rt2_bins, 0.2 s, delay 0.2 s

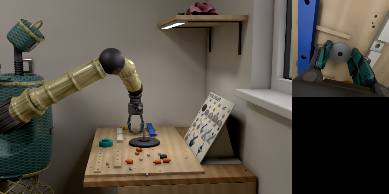R 616 236 45, 1 0 -100, -100 -8 -1, 54. Camera 696 -1839 519, -1 99 -14, 100 1 -1

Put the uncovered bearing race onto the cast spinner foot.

0 136 97 144 128 128 128 143
